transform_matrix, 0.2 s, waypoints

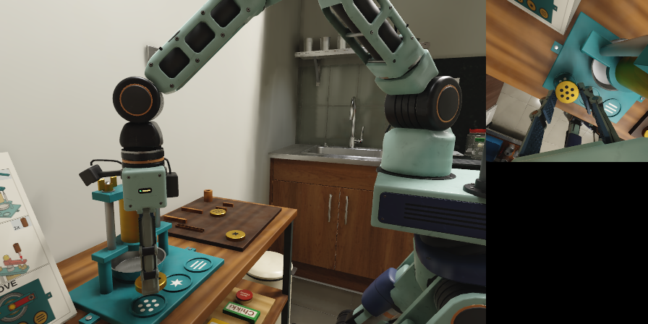R 422 392 74, 0 -1 -100, 72 -69 1, 50. Base. Camera 78 727 339, 45 -88 -17, -89 -46 1
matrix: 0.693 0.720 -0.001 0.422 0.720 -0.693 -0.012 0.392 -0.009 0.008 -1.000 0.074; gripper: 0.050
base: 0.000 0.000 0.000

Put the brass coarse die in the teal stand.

matrix: 0.694 0.720 0.004 0.423 0.720 -0.694 -0.004 0.398 0.000 0.005 -1.000 0.056; gripper: 0.040
